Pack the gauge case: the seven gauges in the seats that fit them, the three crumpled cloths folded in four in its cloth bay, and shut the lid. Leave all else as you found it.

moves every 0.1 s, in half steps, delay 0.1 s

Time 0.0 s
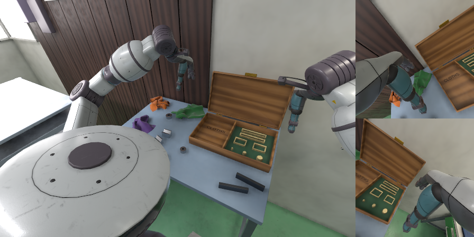C538 R604609373500600500552500586119t521486652i530630654m506630655e625614257 L505600446500600500449500414119t522514652i530370654m506370654e389598420

hold
B495500500
B483500500
B467500500
B453500500
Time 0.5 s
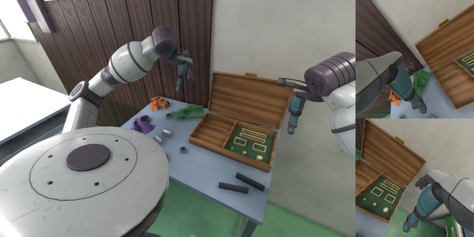C538 R602610370500600499552501586119t521486652i530630654m506630655e623614255 L504602444499600499449499414119t522514652i530370654m506370654e388598417

B444500500
B441500500
B444500500
B454500501
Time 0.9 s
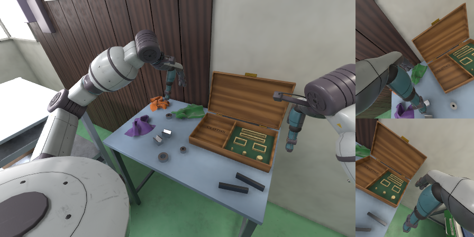C538 R588608347501600500552499586119t521486652i530630654m506630655e609614232 L489600420500600500449500414119t522514652i530370654m506370654e374598394

B468500501
B484500500
hold
hold
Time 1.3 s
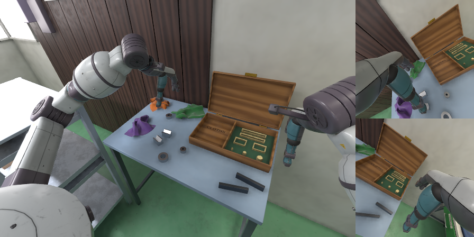C538 R583608339501600500552499586119t521486652i530630654m506630655e605614224 L484600412500600500449500414119t522514652i530370654m506370654e369598387

hold
hold
hold
hold
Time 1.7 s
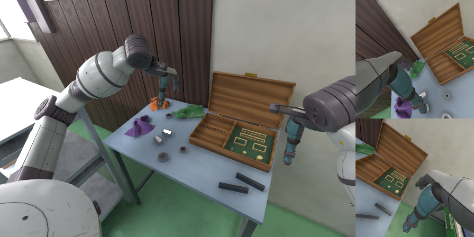C538 R584609340500600500552500586119t521486652i530630654m506630655e605614225 L485600413500600500449500414119t522514652i530370654m506370654e369598387

hold
hold
hold
hold
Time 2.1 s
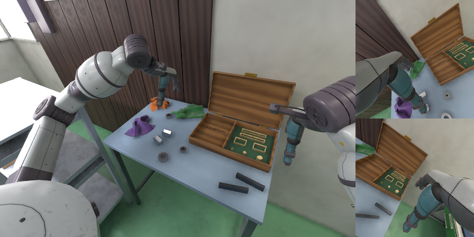C538 R584609340500600500552500586119t521486652i530630654m506630655e605614225 L485600413500600500449500414119t522514652i530370654m506370654e369598387

R492508499500498500500t500502501i500498501m500497500
R486518500t500506501i500494501m500494500
R478530501500496500500t500509501i500491501m500491500
R472538502500494500500t500510501i500490500m500490500
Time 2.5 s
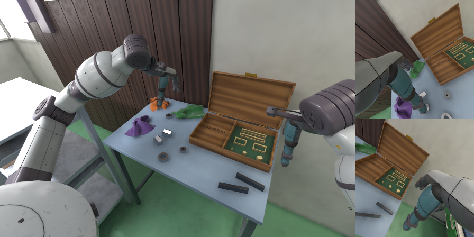C538 R581612340501600500550500586111t521492653i530623655m506624654e605616224 L485600413500600500449500414119t522514652i530370654m506370654e369598387

R470542502500492500500t500510500i500490500m500489500
R468542502500492500500t500511500i500490500m500489500
R468540502500492502500t500511500i500490500m500489500
R468540502500492502500t500511500i500490500m500489500
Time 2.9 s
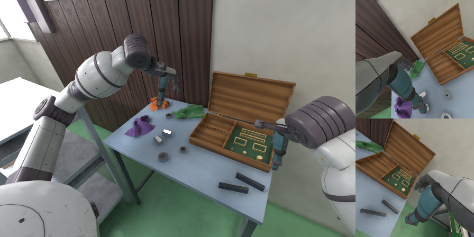C538 R575621340501600500545500589084t522506653i530610655m506611654e605619223 L485600413500600500449500414119t522514652i530370654m506370654e369598387

R470542502500494500500t500511500i500489500m500489500
R468542502500494500500t500510500i500489500m500489500
R468542500500492500500t500509500i500489500m500489500
R468542502500492502500t500509500i500489500m500489500
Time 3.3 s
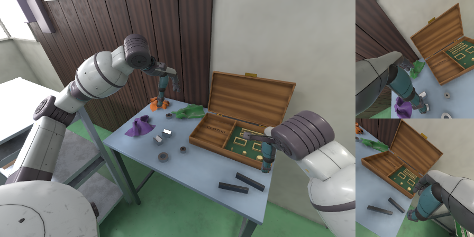C538 R569628341501600500542500591061t522517653i530598655m506598655e605622223 L485600413500600500449500414119t522514652i530370654m506370654e369598387

R468542502500492502500t500509500i500489500m500489500
R468544502500494500500t500509500i500494500m500495500
R468542502500494500500t500498500i500499500m500499500
R468542502500492500500t500506499i500493499m500497499
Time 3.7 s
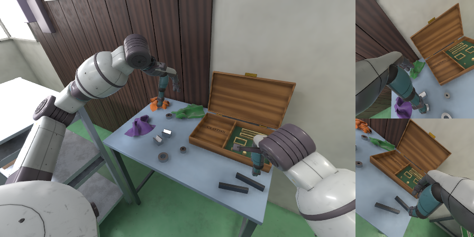C538 R561638341501600500536500593040t522527653i530587655m506588655e605627223 L485600413500600500449500414119t522514652i530370654m506370654e369598387

R470540502500492500500t500501500i500498500m500498500
R468542500500492502500t500505500i500499500m500498500
R468542500500494502500t500508499i500497499m500497500e498510500
R470542502500494500500t500502500i500501500m500499500
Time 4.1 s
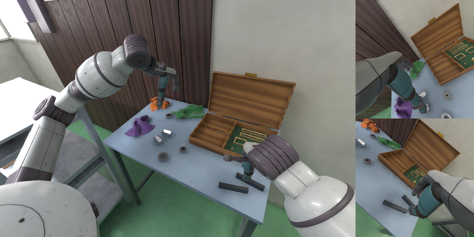C538 R555647342500600500531500595033t522531653i530584654m506585654e604630223 L485600413500600500449500414119t522514652i530370654m506370654e369598387

R470540502500492500500
R472544502500492500500m500501500
R478544501500494500500
R484548500m500501500
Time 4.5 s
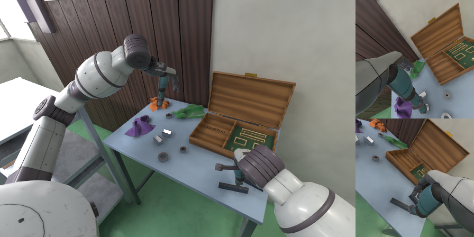C538 R550654342501600500527500596033t521531653i530585655m506585654e604632223 L485600413500600500449500414119t522514652i530370654m506370654e369598387

R490548499
R496548501
R498542500
R500532500
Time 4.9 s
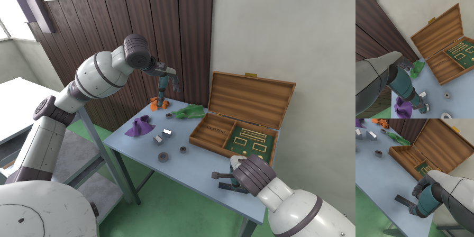C538 R548665342500600500526500596033t521531653i530585655m506585654e603638222 L485600413500600500449500414119t522514652i530370654m506370654e369598387

R500516500
hold
hold
hold
R500504500
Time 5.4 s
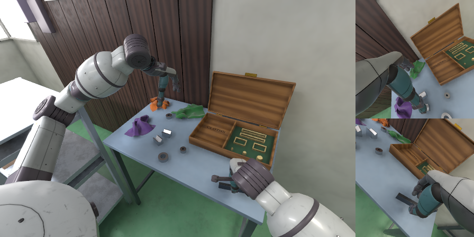C538 R548667342500600500526500596033t521531653i530585655m506585654e603638222 L485600413500600500449500414119t522514652i530370654m506370654e369598387

R500510500
R500514500
R500512500
R500512502
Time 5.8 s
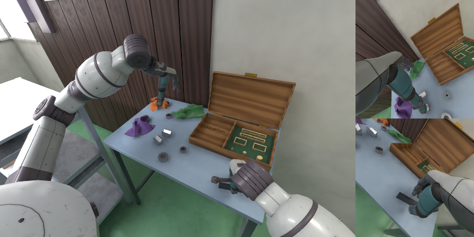C538 R548669342500600500526500596033t521531653i530585655m506585654e603639221 L485600413500600500449500414119t522514652i530370654m506370654e369598387

R500512502
R500512502500498502500
R502512500
R502512500
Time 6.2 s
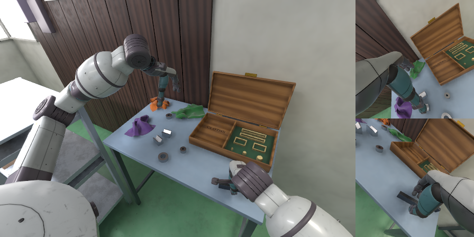C538 R548672342500600500526500597033t521531653i530585655m506585654e603640221 L485600413500600500449500414119t522514652i530370654m506370654e369598387

R500512500
R500512500
R500508500
hold
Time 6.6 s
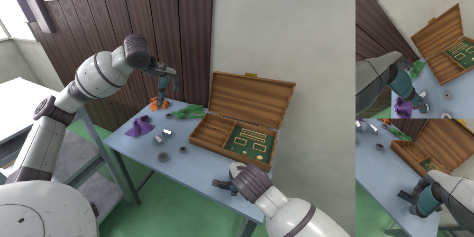C538 R548674342499600500525500597033t521531653i530585655m506585654e603641220 L485600413500600500449500414119t522514652i530370654m506370654e369598387

hold
Rt500502500i500499500m500499500
Rt500505500i500495500m500495500
Rt500505500
Rt500504500i500495500m500495500
Rt500504500i500495500m500495500
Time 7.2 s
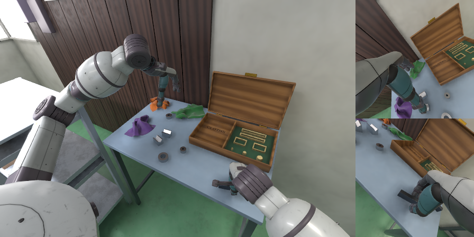C538 R548674342499600500525500597023t522536653i530580655m506580654e603641220 L485600413500600500449500414119t522514652i530370654m506370654e369598387

Rt500504500i500495500m500495500
Rt500504500i500495500m500495500
Rt500504500i500499500m500495500
Rt500504500m500495500
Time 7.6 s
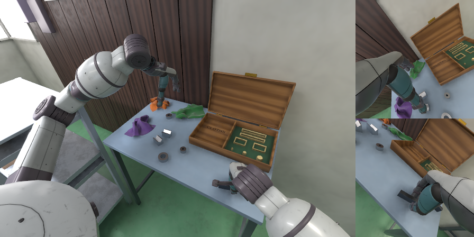C538 R548674342500600500525500597015t522540653i530575655m506575654e603641220 L485600413500600500449500414119t522514652i530370654m506370654e369598387

Rt500504500m500501500
Rt499504500i500501500m500501500
Rt500504499i500495499m500497499
Rt501516494i500487496m500491497
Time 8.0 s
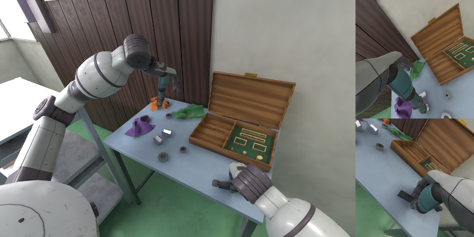C538 R548674342500600500525500597011t521545653i530576655m506575655e603641220 L485600413500600500449500414119t522514652i530370654m506370654e369598387

Rt503527488i499480492m500487495
Rt504532485i499479491m501488494
Rt504531486m501488494
Rm501488495
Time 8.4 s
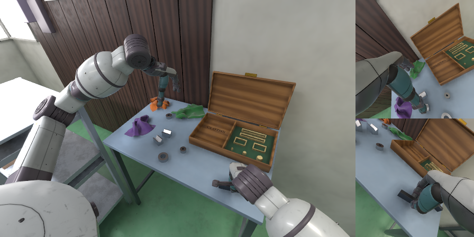C538 R548674342499600500525500597005t522547652i529573654m506572654e603641220 L485600413500600500449500414119t522514652i530370654m506370654e369598387

hold
hold
hold
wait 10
R500478500
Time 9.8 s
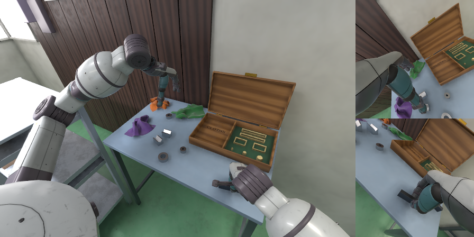C538 R548674342500600500525500597005t522547652i529573654m506572655e603641220 L485600413500600500449500414119t522514652i530370654m506370654e369598387

R500458500500502500500
R501434504t503530487
R503422508500502498500e504466528
R513426522500504498500e503466536
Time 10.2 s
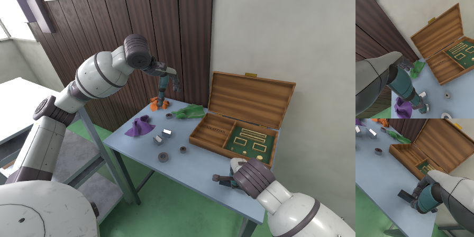C538 R548665343499600500526500596005t522547652i529573654m506572655e603639222 L485600413500600500449500414119t522514652i530370654m506370654e369598387

R524446539
R534472558500506500500
R544486571500508500500
R547496576500508500500
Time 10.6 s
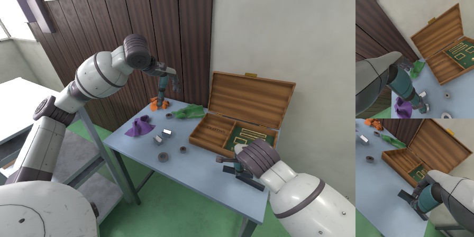C538 R555656354500600500531500595005t521547652i529573654m506572655e603635233 L485600413500600500449500414119t522514652i530370654m506370654e369598387

R549496578500506500500
R550496580502508500500
R550496580502508498500
R550496580502508498500
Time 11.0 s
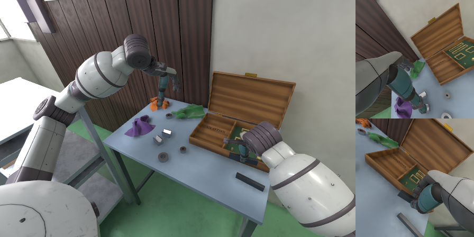C538 R565655370499600499535501594005t521547652i529573654m506572655e601635244 L485600413500600500449500414119t522514652i530370654m506370654e369598387

R549496578502508498500t502530487m501487494
R549496578502508498500
R547496578502506498500
R548496580504506499500
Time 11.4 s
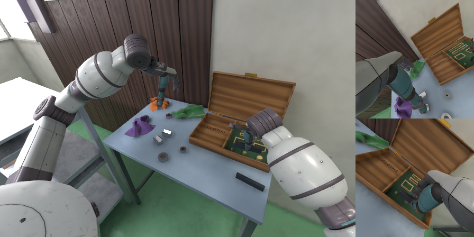C538 R574655384500600499540501592005t521547652i529573654m506572655e598635254 L485600413500600500449500414119t522514652i530370654m506370654e369598387

R550498580504508499500
R552498580502508498500
R549496578502508498500
R547496578502508498500
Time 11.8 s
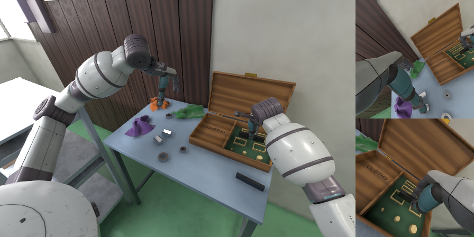C538 R585655403499600499545502589005t521547652i529573654m506572655e592632270 L485600413500600500449500414119t522514652i530370654m506370654e369598387

R544504573504508497500
R534526554
R521550531502504498500
R510558513502502498500
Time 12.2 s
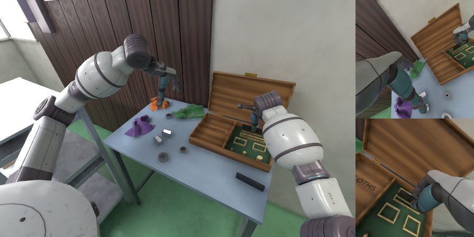C538 R592658414499600499548501588005t521547652i529573654m506572655e587631278 L485600413500600500449500414119t522514652i530370654m506370654e369598387

R505546503
R502526500
hold
hold
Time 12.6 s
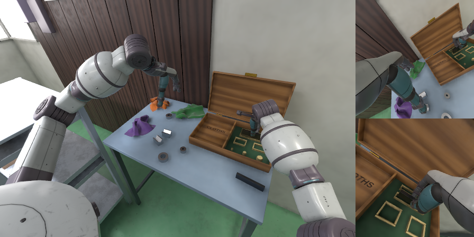C538 R593667415500600500548500588005t521547652i529573654m506572655e587635279 L485600413500600500449500414119t522514652i530370654m506370654e369598387

hold
hold
R498502500
R498506500500498500500
R498508500
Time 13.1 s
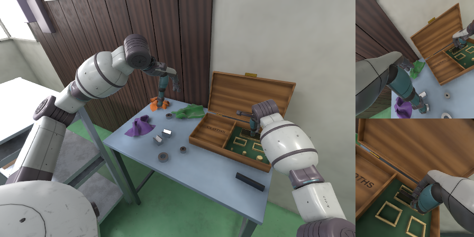C538 R593667415500600500548500588005t521547652i529573654m506572655e587635279 L485600413500600500449500414119t522514652i530370654m506370654e369598387

R500508498
R500508498
R500510500
R500510500
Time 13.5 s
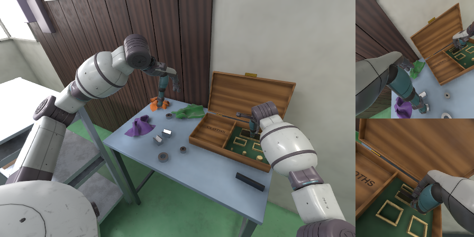C538 R593670415500600500548500588005t521547652i529573654m506572655e587637278 L485600413500600500449500414119t522514652i530370654m506370654e369598387

R500510500
R500508498
R500508498
hold
